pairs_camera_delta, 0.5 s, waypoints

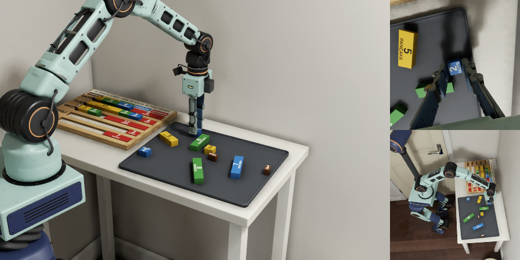R 3 -14 1780, -2 89 46, 43 -41 81, 29. Base. Camera 845, 1 -89 -46

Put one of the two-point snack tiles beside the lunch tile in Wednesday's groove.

position x=+0 y=-13 z=-7 rotation rx=+0.0 ry=-0.2 rz=-0.1 grip=-15 | base forward=+0 left=+0 turn_left=+0.0
